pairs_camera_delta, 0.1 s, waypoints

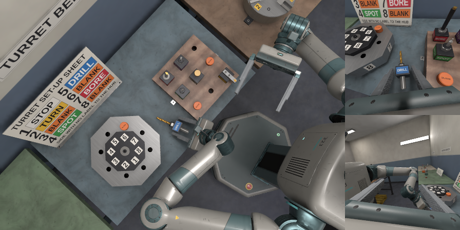R 273 -51 856, -46 89 1, -84 -44 32, 128. L 26 51 1170, -60 -20 77, 39 -92 6, 62. Camera 1221, 1 -6 -100

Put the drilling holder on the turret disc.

R: position x=+1 y=-1 z=+0 rotation rx=+0.1 ry=+0.0 rz=-0.6 | L: position x=+1 y=-2 z=-34 rotation rx=+0.0 ry=+0.2 rz=-0.1
